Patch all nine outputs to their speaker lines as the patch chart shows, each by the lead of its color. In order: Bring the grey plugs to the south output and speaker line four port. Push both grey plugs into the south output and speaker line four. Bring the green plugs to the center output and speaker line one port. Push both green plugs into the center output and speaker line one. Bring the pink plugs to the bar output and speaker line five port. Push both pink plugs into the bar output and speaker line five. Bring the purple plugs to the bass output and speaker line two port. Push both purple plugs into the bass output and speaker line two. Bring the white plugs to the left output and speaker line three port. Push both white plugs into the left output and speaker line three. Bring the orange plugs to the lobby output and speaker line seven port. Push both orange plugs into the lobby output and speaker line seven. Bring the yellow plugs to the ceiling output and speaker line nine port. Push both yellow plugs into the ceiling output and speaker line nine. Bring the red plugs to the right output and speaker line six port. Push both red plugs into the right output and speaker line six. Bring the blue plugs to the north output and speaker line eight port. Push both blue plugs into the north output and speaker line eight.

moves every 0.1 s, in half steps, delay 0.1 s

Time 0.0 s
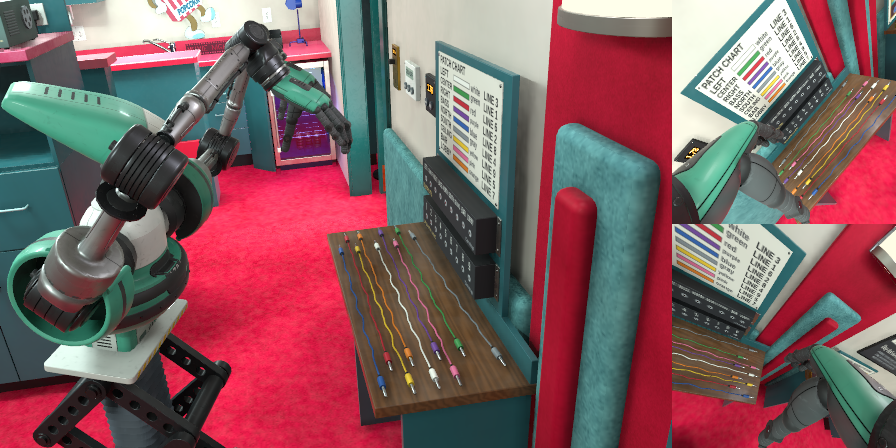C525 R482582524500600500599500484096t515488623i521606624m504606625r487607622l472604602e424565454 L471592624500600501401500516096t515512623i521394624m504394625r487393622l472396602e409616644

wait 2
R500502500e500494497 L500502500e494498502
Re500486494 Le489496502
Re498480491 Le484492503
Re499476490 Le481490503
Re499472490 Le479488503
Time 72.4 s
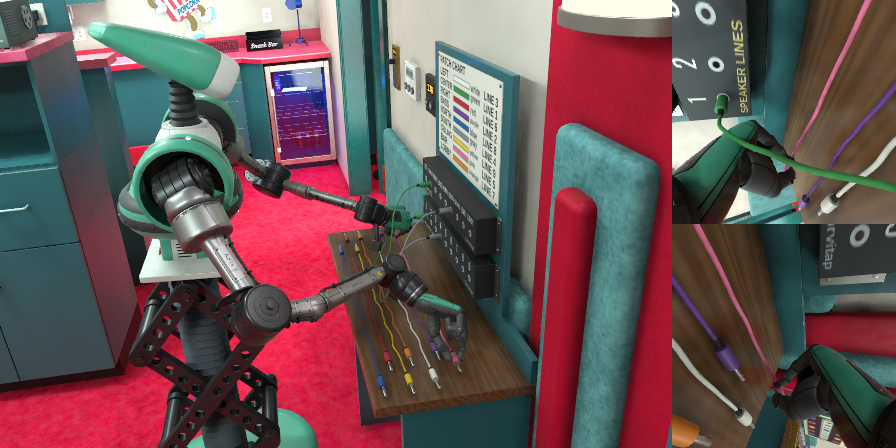C525 R545698509508570429599501512002t515534624i516559626m507544564r490542557l478541552e451651487 L529697662493569572401501489002t515465624i516441626m507455565r490459558l479459552e439651671

hold
hold
hold
hold
R489498499 L489498499
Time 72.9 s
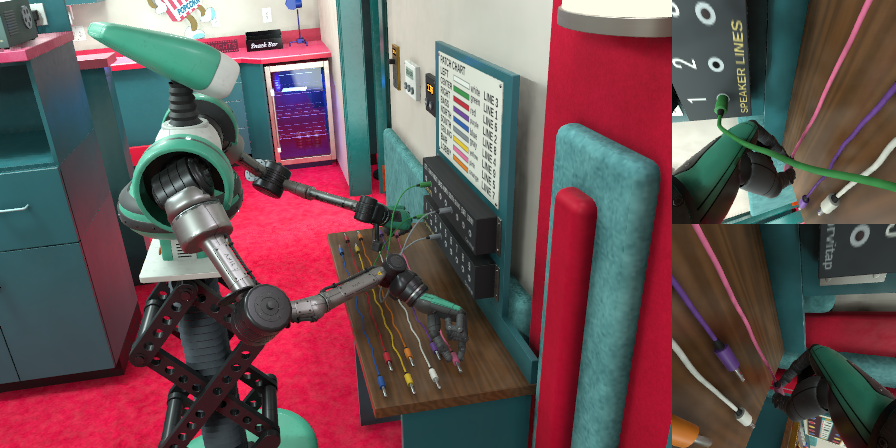C525 R545697509508570429599501512002t515534624i516559626m507544564r490542557l478541552e451651487 L529697662493569572401501489003t515465624i516441626m507455565r490459558l479459552e439651671

R473496497500498500500e488492476 L473496497498502501500
R451494492500494500500 L451496495500506500500
R433492489500490500500 L431494494500508500500
R413492488500488500500t501509498i502490497r500501500 L414492492500510500500t500492498l500500501
R403492486498488501500t501511497i502489496m500501500r500501499 L404490490500512500500t501491497i502509497m500500499r499499499l499500500
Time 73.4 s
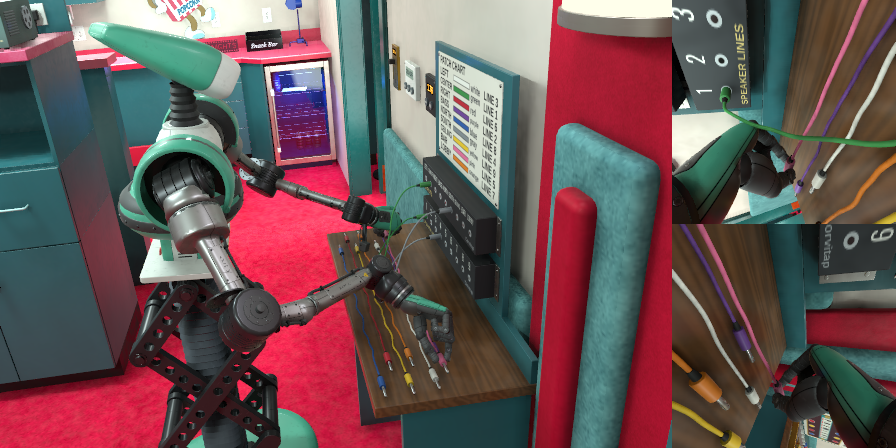C525 R533696507512570430599500517002t515534624i516559626m507544564r490542558l478541552e442647476 L517696660496569572400501495003t515465624i516441626m507455565r490459558l479459552e428651679

R399490487498488501500t501512496i502488495m500501499l500501499 L397490488501512502500t501489497i502511497l500500499e438480548
R403488491498486501500t501514496i502486495 L399492487501512502500t501488496i502512496m500500498e444474546
R419484504498484501500t501515495i502485495m500500499r500501499 L412488486498514501500t501487496i502513495r500499499
R440478523498480501500 L429484485498516501500t501486495i502515494
R467468547500474500500t502515495i503484494m500500499 L457474481501522502500r500499499
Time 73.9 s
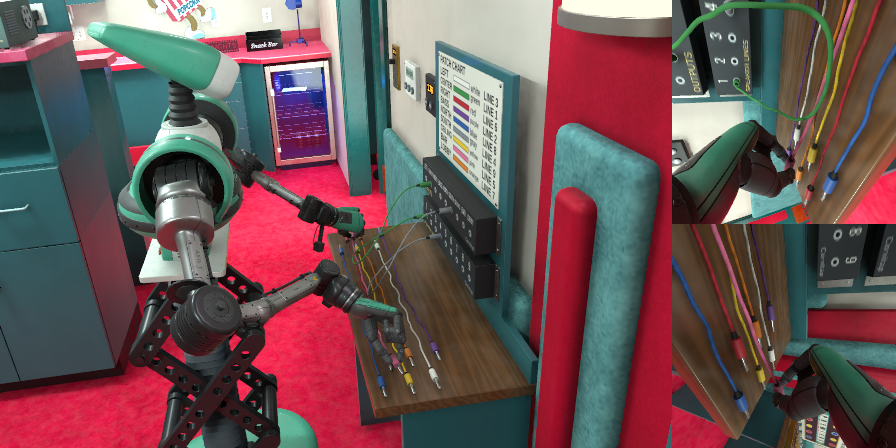C525 R509693506522569431595500531001t515535624i516558626m507545563r490543556l478542551e430634462 L492693656506570572400501508002t515465624i516441626m507455563r490457557l478459551e414645691

R488462566501468502500 L483466477501528502500i502514495l500499500
R504456578500464503500t502513496i503486495 L509458474501532502500t501488496i502512496
R515452585498462501500i502485495 L526452472500536500500t501489497i502510497
R518452588500462500500t502512496i502487495 L533450471500538500500t500494498i501506498
R518452585500462500500t502514495i501485495e532510515 L533448474500538500500t500492498i501508498
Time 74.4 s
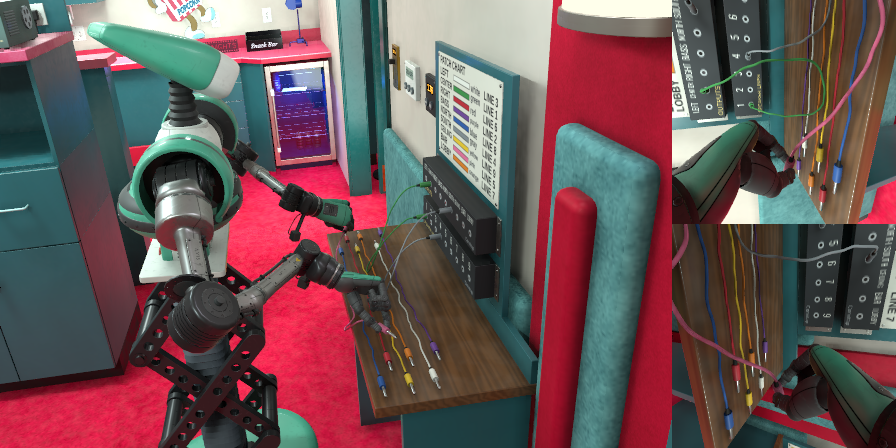C525 R509682526542569441581501559001t515535624i516558626m507545563r490543556l478542551e434636464 L493682649526569568407500536002t515465624i516441626m507455563r490457556l478458551e413637697

R519448574501462502500t502515495i502484494e532498509 L532440473500538500500t500490497i501510497
R522446563503462500500 L530430471498538501500t501489496i502511496
R526446549503462500500 L529418472498538501500t501488496i502513496
R528444539501460502500 L529408472499538498500t502486495i503514495
R530442532501460502500 L528402471499538498500
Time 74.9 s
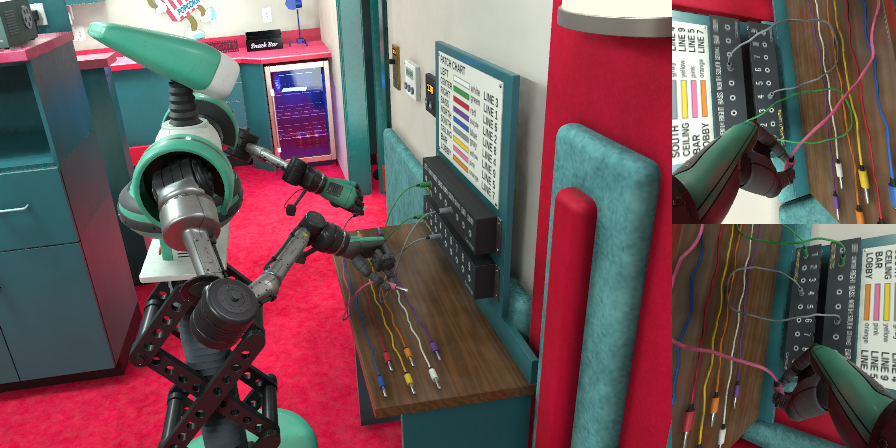C525 R516668544559570460555501583001t515535624i516558626m507545563r490543556l478542551e441633465 L502664641547569555425499566002t515465624i516441626m507455563r490457556l478458551e415626701

R531442526501462502500 L528404468498536501500
R534442524501462502500 L532416457498536501500i501514495
R535442525501462502500 L538434443500536500500
R535442525501462502500 L546456428499534498500e569514472
R535444525501462502500 L550476414498534501500
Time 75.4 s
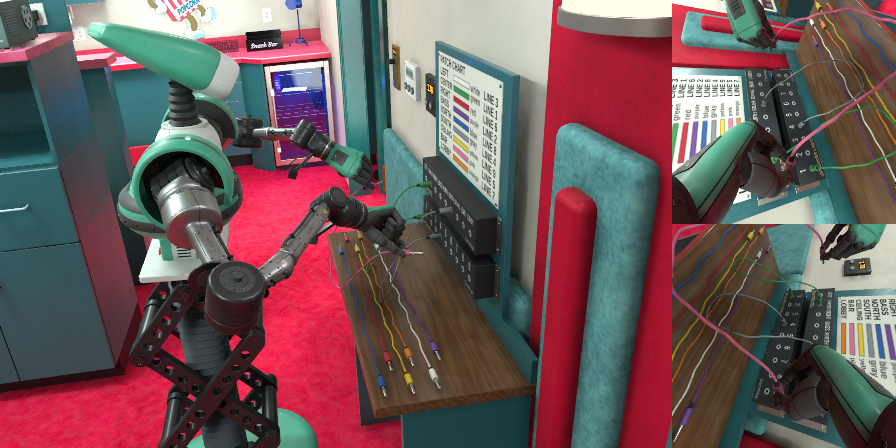C525 R525652553569571483522502597001t515535624i516558626m507545563r490543556l478542551e448625464 L511643628562569536451499587001t515465624i516442626m507455563r490457556l478458551e427624699

R535446525501462502500 L552486407498534501500
R537452524501466502500 L554490406498534501500
R541470520503472500500 L556496412497530500500
R545488519503478500500 L557502422499526498500
R546510513501488502500 L557510443500520500500
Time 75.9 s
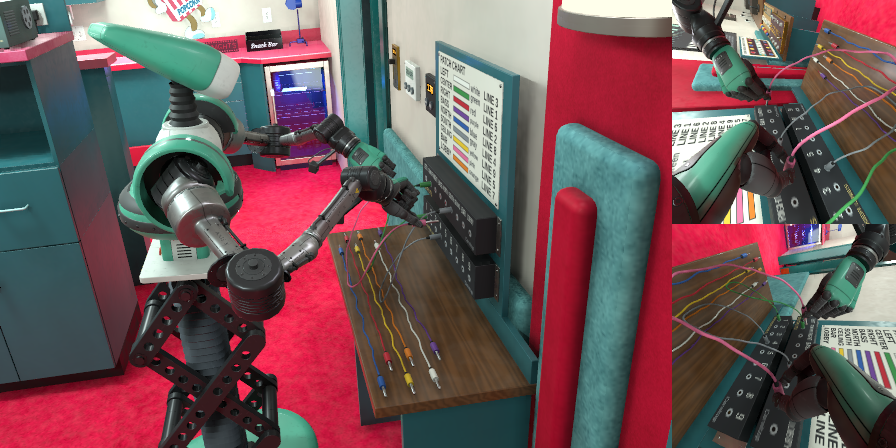C525 R535641560570571505492501600001t515535624i516558626m507545563r490543556l478542551e457624470 L526640604569570516478499598001t515465624i516441626m507455563r490457556l478458551e447628685

R542522509500494500500 L556520464498516501500
R534526505 L551536485
R522522504t502513496i502487495 L540550500499502498500
R513516502t501508497i501491497 L525558505
R507508502t501507498i501493498m500500501 L514562504
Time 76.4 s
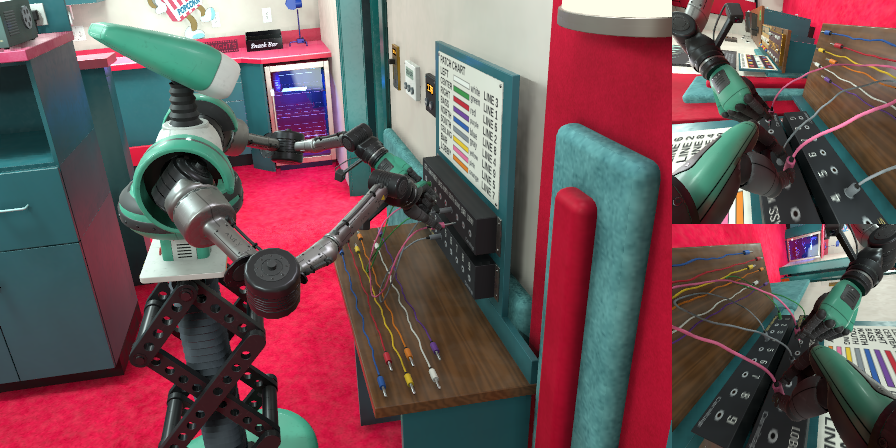C525 R544647562569572509487500599001t515535624i516558626m507545563r490543556l478542551e461628475 L540648597570571510487499599001t515465624i516442626m507455563r490457556l478458551e452631678

Rr500500501 L505564503t501490497i502510497m500500499
Rm500500502r500499501l501499501 L501562502t501494498i501506498
L500560500m500500501r500501501l501501501
L500556500
R500500500 L500548500m500500502
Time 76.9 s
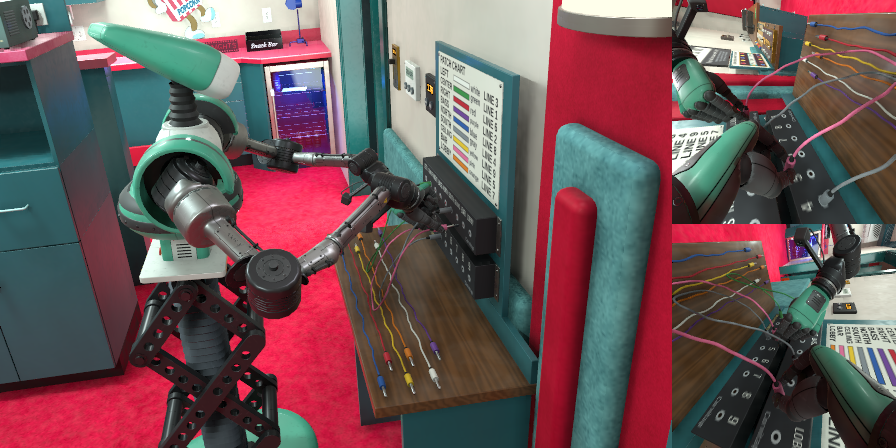C525 R545647563570571508487500599002t515535624i516559626m507545564r490542557l479541552e461628475 L541665597570571509487499599002t515465624i516441626m507455563r490457557l478458552e449637677

L498542501
L499534498
L499530498
L500520500
L498512501
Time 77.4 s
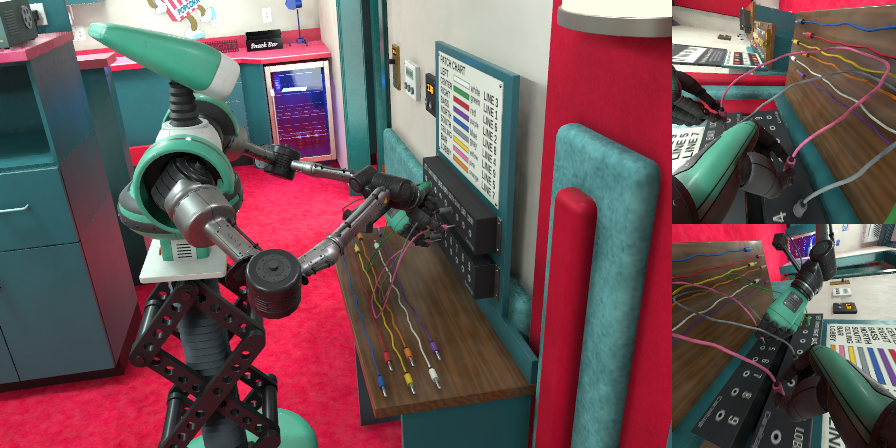C525 R545647563570571508487501599002t515535624i516559626m507545565r490542557l479541552e461628475 L541675597570570510487499599002t516465624i516441626m507455564r490458557l479459552e447640676

hold
hold
hold
R503498500500500503500 L503498500500500503500
L506498500
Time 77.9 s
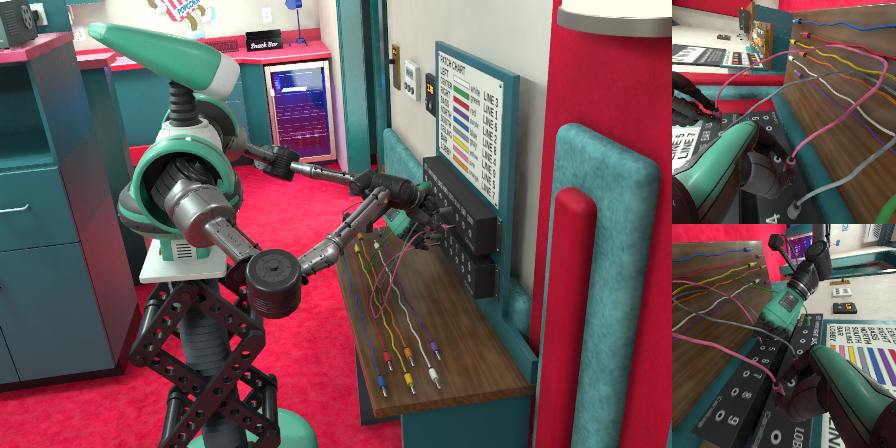C525 R545647562569572508487500599002t515535624i516559626m507545565r490542557l479541552e461628475 L541676598570571509487499599002t516465624i516441626m507455564r490458557l479459552e447640676

R506498500500498506500 L507498502500502506500
R508498501500498506500 L508498503499502508500
R510496502 L510496502498502507500
R510498502500500503500 L510500502
R511498501 L511498501
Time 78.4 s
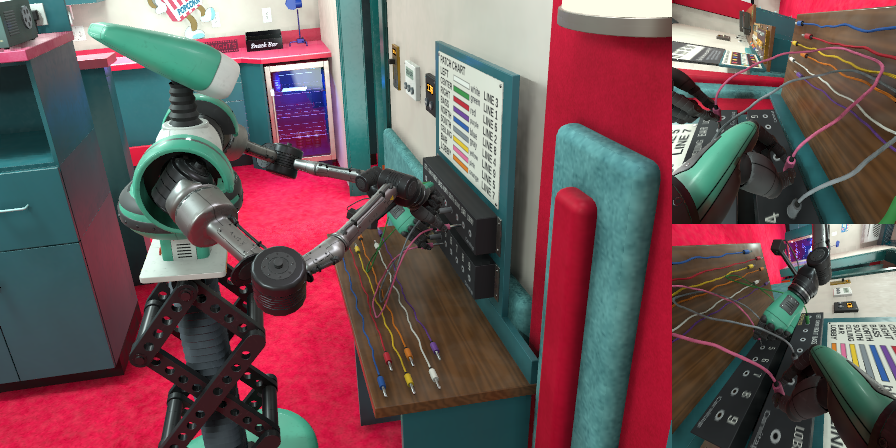C525 R547647563566574509487500599002t515535624i516559626m507545565r490542557l479541552e464628477 L543676598566574508489500599002t516465624i516441626m507455564r490458557l479459552e449638675

R510500502 L511498501
R508500501 L507498499
L504500502
R503498500
hold
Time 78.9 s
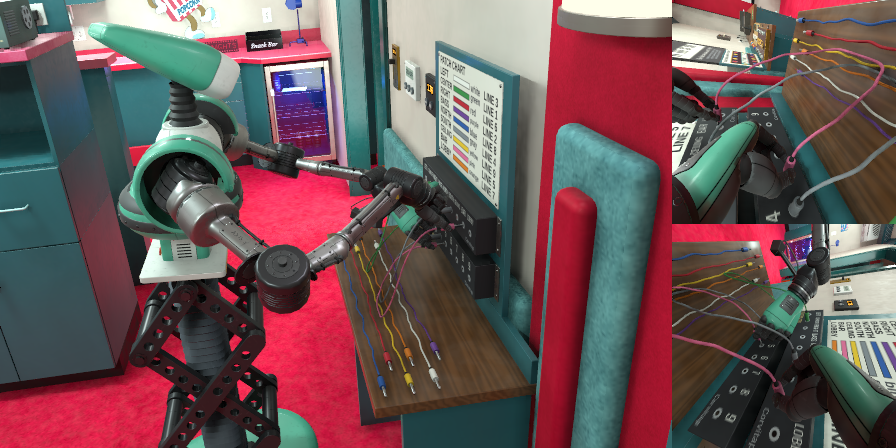C525 R549647563566575509487500599002t515535624i516559626m507545565r490542557l479541552e465628479 L545676598566574508489500599002t516465624i516441626m507455564r490458557l479459552e450638674

L500500500
hold
R500500500t502509497i502490497m500499501r500500501 L502500499t500491498i501509498m499500501r500500501l500500501
R506500500t502513496i502486495m500499500r500501500 L508498501t500487496i502513496m499500500r500499500
R515500503t502514496m500500499r500501499l500501499 L514498501m500500499r500499499l500500499
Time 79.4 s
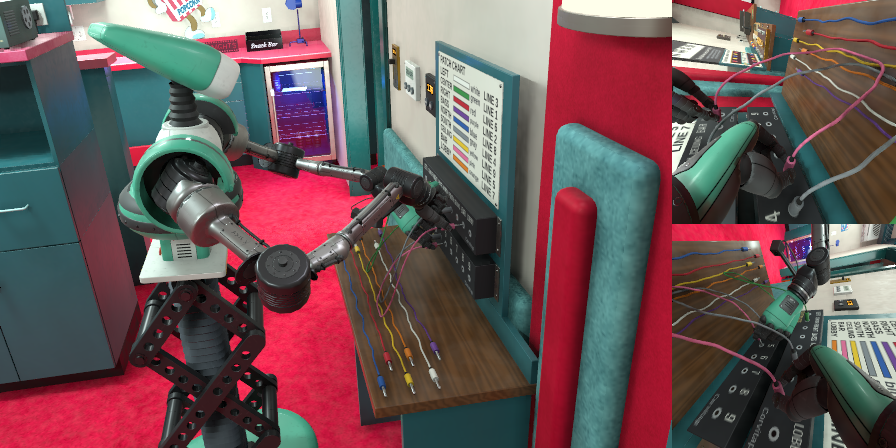C525 R550647563566575509487500599001t516535624i516559626m507544565r490542558l479541552e465628479 L546676598566574508489500599002t515465624i516441626m506455565r490458558l478459553e451638673

R518500503i502486495m500501498 L518500503t501487496i502514495
R521500503t501515495i502485495 L521500503t501485495i503515494l500499499
R521502500t500518493i503482493r500500499 L518500503t501482494i503518493m500500499r500500499
R517502501t501521492i504480492 L515502503t501479492i504520492
Rt501524490i504477490 Lt501477491i504522491
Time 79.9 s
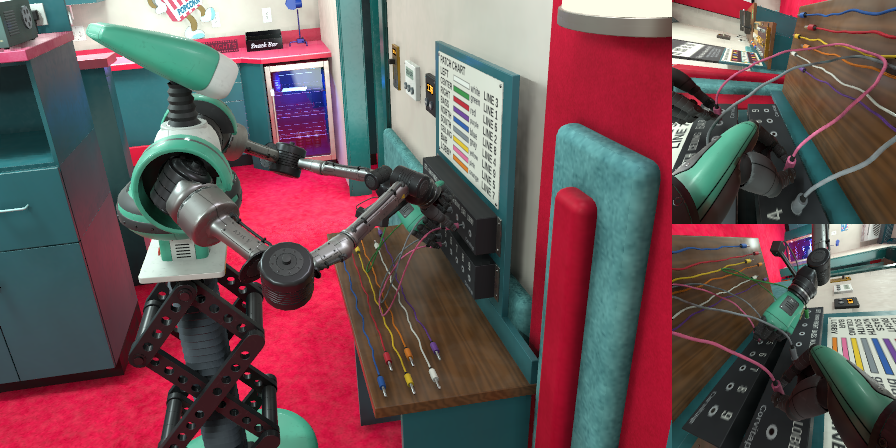C525 R553647564566575509486500599001t517535624i516558626m507545563r490543556l478542551e467628481 L549676599566574508489500599001t517464624i517442626m507455563r490457556l478458551e453637672

Rt501519493i503481493 Lt500481493i502518493
Rt500506498i498493498 Lt499494498i499507498
Rt499499500i498500500 Lt500501500i500499500
R508504501t499498500i499501500 Lt500502500i500499500
Rt499498500i499502499 Lt499502500i500498500
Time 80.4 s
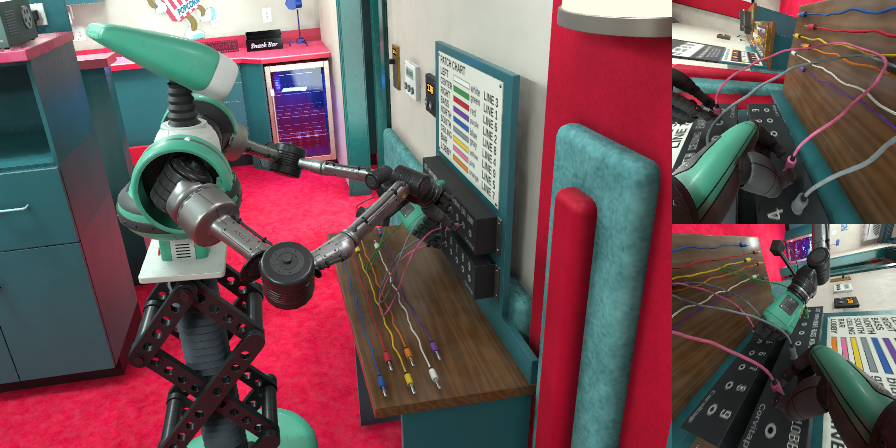C525 R553647563566574509486500599004t518534624i517560627m507545563r490543556l478542551e467628482 L549676599567574508489500599004t517466624i516440626m507455563r490457556l478458551e453637672

Rt500498500i499502499 Lt500502500i500498500
Rt499495500i498506499m500500502r500499502l500499501 Lt499504500i499496500
Rm500501504r500497503l500500503 Lt500503500
Rt498498500i499503500m500499506r500498506l501498505 Lm500501503r500501502l500501502
Rm500499503r500500504l500499503 Lt499501500m500500504r500503504l500501503
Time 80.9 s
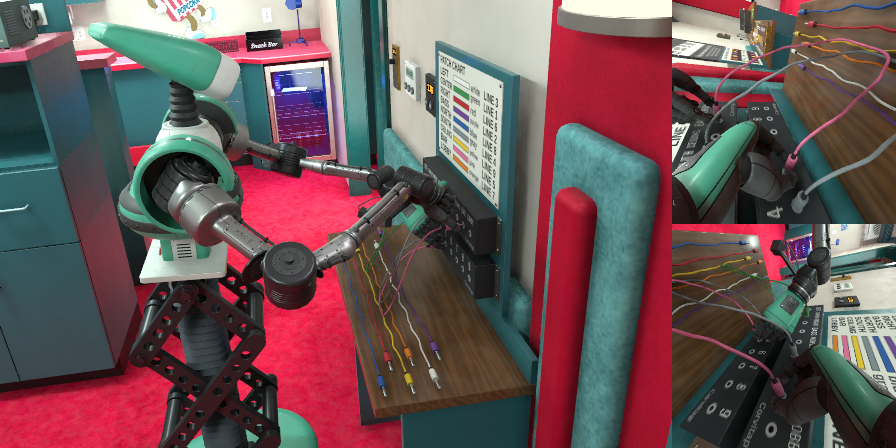C525 R554647564566575509487500599012t516529624i515566625m507545567r490540560l478541554e467628482 L550676599566574508489500599010t516470624i515436626m507456563r490457557l478458552e453637671

R498500501i500499500m499497505r500500503l500499502 Lm500502506r500502506l501502505
R493502501502500490500m499499504r500500502l501499503 L494504500502498490500m500500507r500500504l500501503
R487504498503500479500i500499500m499500505r500500502 L486506499503498479500m500500504r500500503l501502503
R483506496502500475500m500500502r500500502l501499503 L482506497502498475500m499499504r500500502l501501503
R482504497503500476500m500500502r500500502 L485502497503496476500r500500502
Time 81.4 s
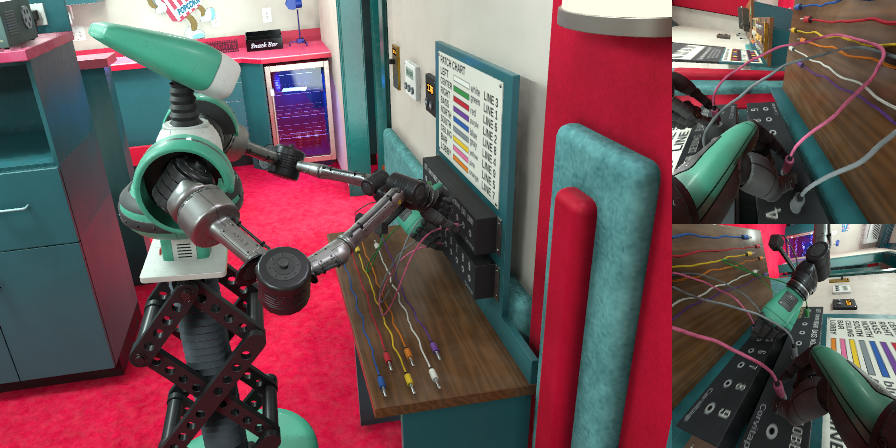C525 R552648563574566510487501599010t515529624i515565626m506543573r490541564l479539558e463630478 L548677599575566510488500599010t515471624i515436626m507456571r490459563l478461557e449641673

R489502499503500485500m500500501r500500502 L492502499503498485500r500500502
Lm500500502r500500502l500500501
Ll500500501
hold
R500500500
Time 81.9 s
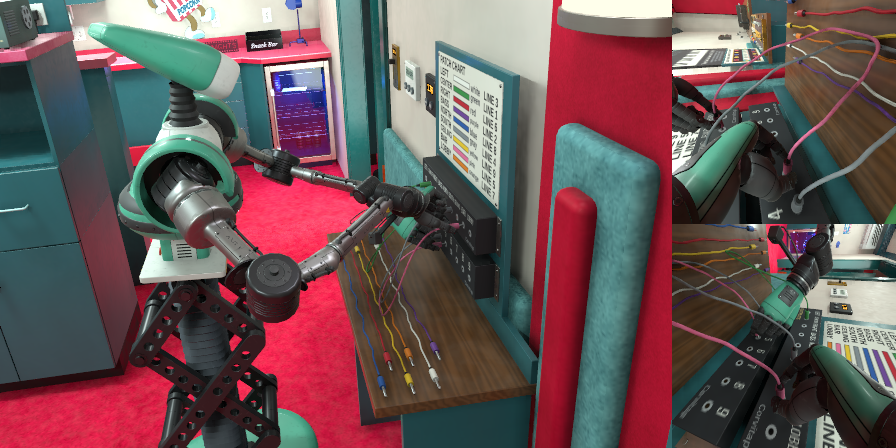C525 R551648563579561510487500599009t515529624i515565626m506543574r490541566l479539559e460630476 L547677599579561511487499599010t515471624i515436626m506456574r490459566l479461559e446643673

R503502500 L499498498
R506502500
R504502502
hold
hold
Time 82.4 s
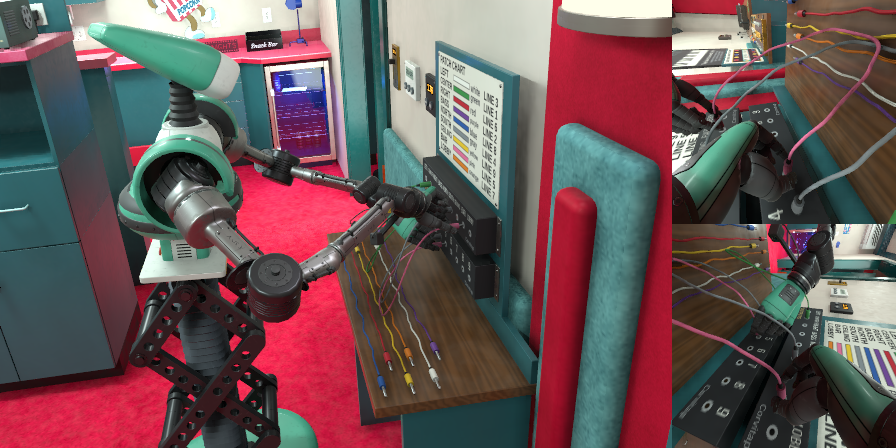C525 R552649564579561510487500599009t515529624i515565626m506543574r490541566l479539559e461631476 L547677598579561511487499599010t515471624i515436626m506456574r490459566l479461560e446643673

Rt500502500i500496500 Lt500498500i501505499
Rt500504500i501494500 Lt500495500i501507499
Rt500504500
Rt500504500i501494500 L500500500t499496500i500504500
Rt500504500i500494500 Lt500499500i500501500
Rt499500500i500497500 Lt501490496i502510496m500500498r500500499l500500499
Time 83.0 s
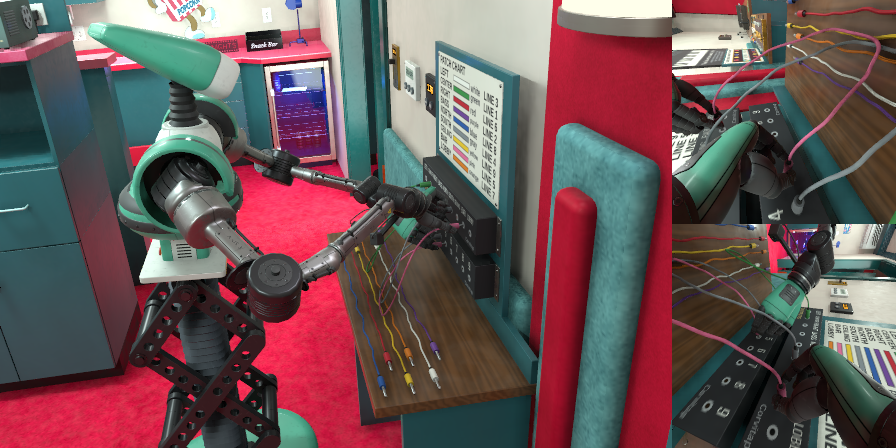C525 R552649563579561510487500599003t515533625i516559626m506543574r490541566l479539559e461631476 L547677598579561511487499599004t515467625i516441626m506456574r490459566l479461560e446643673

Rt501510497i502489496m500500499r500500499l500500499 Lt502479492i504520491m500500497r500500497l501500497
Rt502521492i504480491m500500497r500500497l500500498 Lt503473488i505526487
R502498499t503529487i505474486l501500497 L500500500m500500497r500500497
R504498499m500500497r500500497 L503500500t503475489m500500497r500500497l501500497
R507496499i502474487m500500497r500500497l501501497 L510500502m500500497
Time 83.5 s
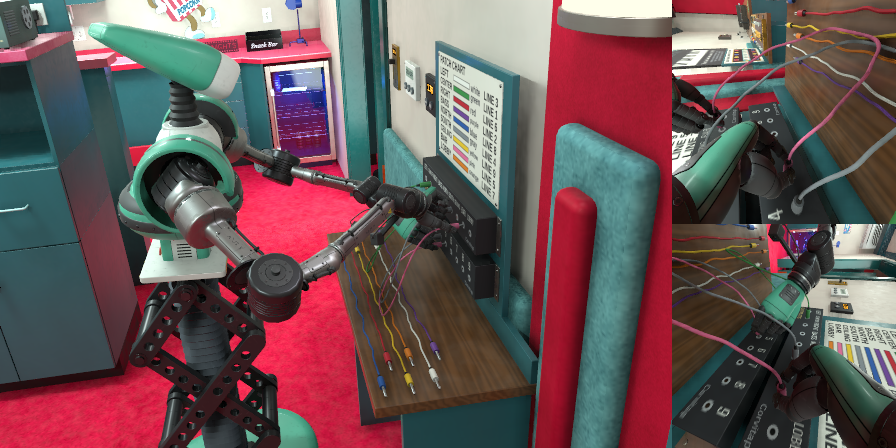C525 R552649563579561510487500599000t515536624i518555625m506543571r490540563l479539557e461631477 L547677598579561511487499599001t515465623i516442625m506456571r490459562l479461557e447643673

R513496500t504523491i504476489m500500497 L515498503m500500497r500500497
R518496500t504525489i504473487m500500497r500500497l500500498 L518498506m500500497r500499497l500500498
R521496500m500500497r500500497l500500498 L522500507
R526494499m500500497l500500498 L525500508m500500497r500499497l500499498
R528496499m500500497r499501497l500501498 L528500508
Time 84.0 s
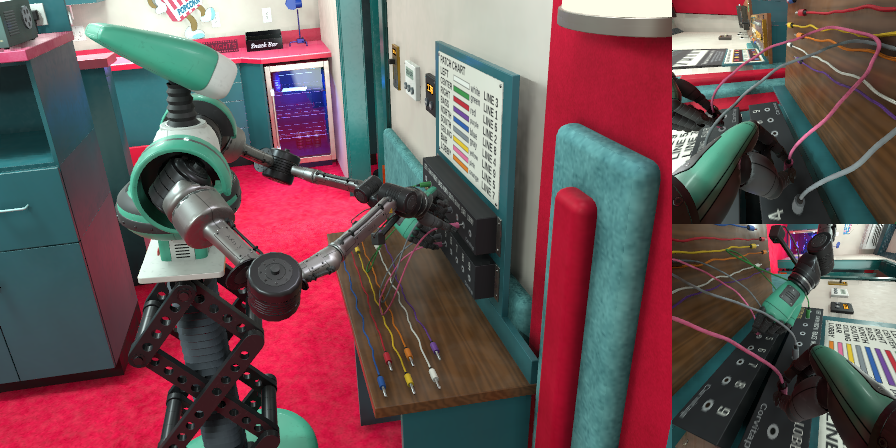C525 R553649563578561511486500599000t516536623i517556625m506543567r491540559l479539554e462631478 L548677598579561510487500599001t517465623i516443624m506456566r490459558l479461553e448642672

R531496499 L529502509
R531496499t502526489m500501498l500501499 L525504508i504524489m500499498r499499499l500499499
R527494501 L522502507
Rt498519491i503478488r500502499l500501499
L514502507
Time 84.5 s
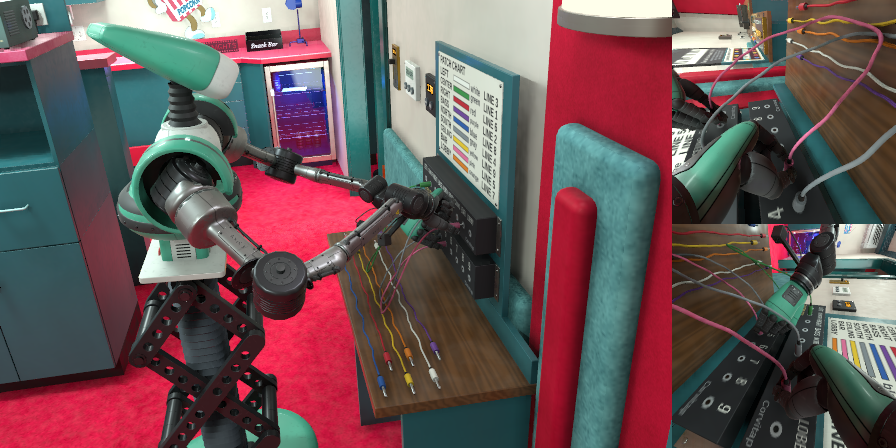C525 R556650563578562510486501599000t520543621i518551624m506544564r490541557l478541552e463631479 L551676599579561510487500599001t518465623i517443624m506455563r490458556l479459551e449641672

R507486502 L508502503r500499499l500499500
R500486503 L503502500
R497486503 L500502500
R496486501t499519491m500501499e500490494 L497502500
R498486501 L501502502
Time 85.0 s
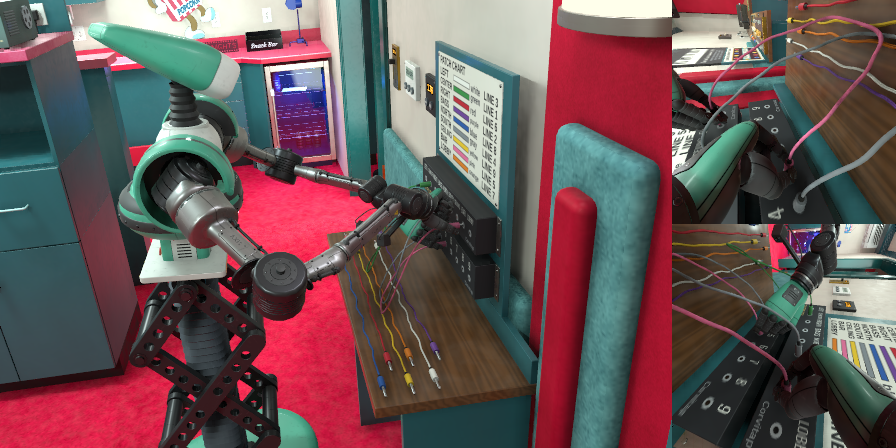C525 R555650564578561510487501599000t520542622i518550624m506544563r490543556l478541551e462631478 L551677599579561511487500599002t517465623i517443624m506455563r490457556l478458551e448642672

R501486502 L504502502
R501486502t499520491
hold
hold
Rt499511496i501489495
Rt500500499i500499500
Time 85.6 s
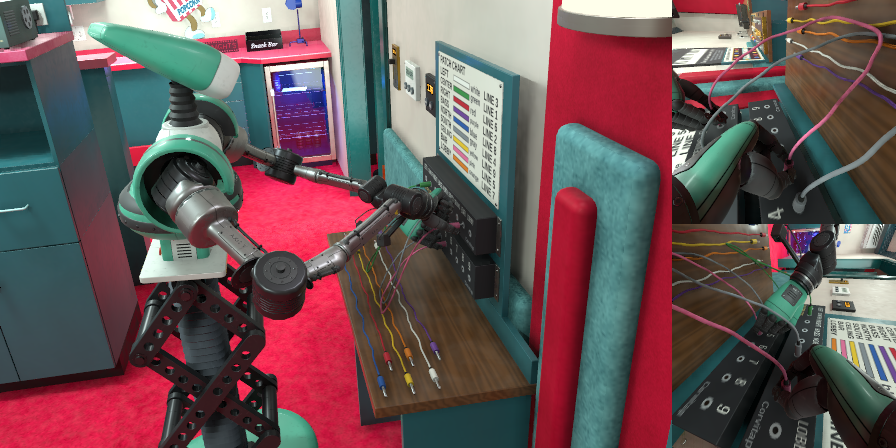C525 R555650564578561510487500599000t520542622i518550624m506545563r490543556l478541551e463631478 L551677599579561511487500599002t517465623i517443624m506455563r490457556l478458551e449642672

Rt500499500i500501500
Rt500499500i501501500
Rt498499500i500500499
Rt498499499i500500499
Rt495492500i499507499m500498503r500500503l500500502
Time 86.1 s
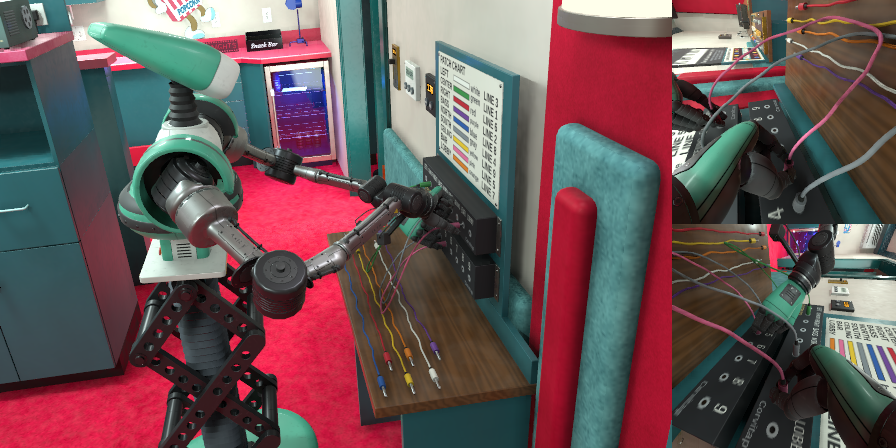C525 R555649564579561510487500599000t523537623i518556625m506545563r490543556l478541551e463630478 L551677599579561511487500599002t517465623i517443625m506455563r490457556l478458551e449642672

Rt492490501i498509500m500499504r500499504l500499503
Rt490490501i497510500m500499508r500497505l501498506
Rt495494501i498506500m500500504r500498505
R492506499t499500500i499501500r500500504l500500503
R477504498t501502500m500500502r500501503l500500502 Lt503474489
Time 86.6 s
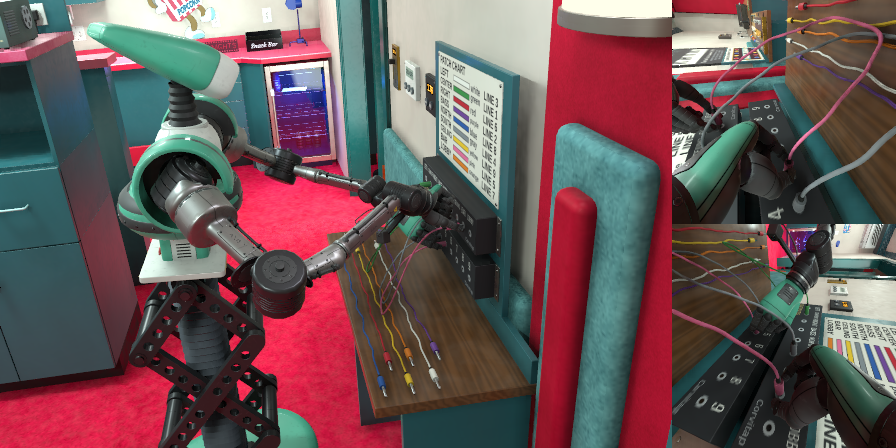C525 R555648564579561510487500599015t514526624i515567625m506544569r490540562l479539557e462630478 L551677599579561511487500599002t517465623i517443625m506455563r490457556l478458551e449642672

R473500497t501503501i500498501m500500505r500500503l500500503
Rt501502500i500499500l501499502
Rt501510498i501491498m500500501r500499500l501500500
Rt500502499i500497499m500500501r500500501l501500500
Rt501508498i501492498m500500499r500500499l500500499
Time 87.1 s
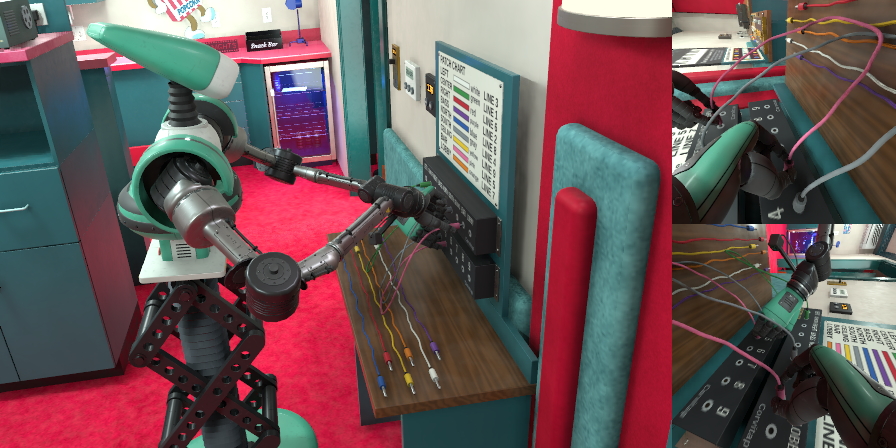C525 R551648563579561510487500599005t515533623i516562624m506544573r490540565l479539559e461630476 L551677599579560511487500599002t517465624i517443625m506455563r490457556l478458551e449642672

Rt501511497i502489497m500500497r500500497l500500497
Rt501507498i501494498r500500497
Rt500505499i500496499m500500497r500500497
Rt500503500i500498500m500500497r500500497l501501498
Rt500501500i500499500m500500499r500500499l500500499
